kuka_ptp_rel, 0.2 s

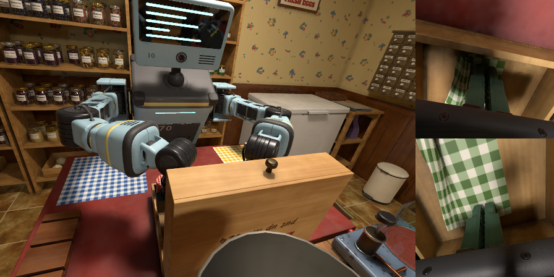R joints 130 15 -92 66 -87 89 -39, 638 -86 26, 7 1 -100, 100 0 7, 3. L joints 128 21 -90 70 -89 91 -40, 637 125 25, 7 -1 -100, 100 0 7, 4. Torso joints 310. Base. Camera 978 -168 468, -83 34 -45, 32 94 11

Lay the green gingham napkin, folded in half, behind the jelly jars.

R: GRIP(6.7)
L: PTP_REL {A1 -0.09, A2 0.00, A3 -0.03, A4 0.02, A5 -0.06, A6 -0.09, A7 0.02}
L: GRIP(6.9)
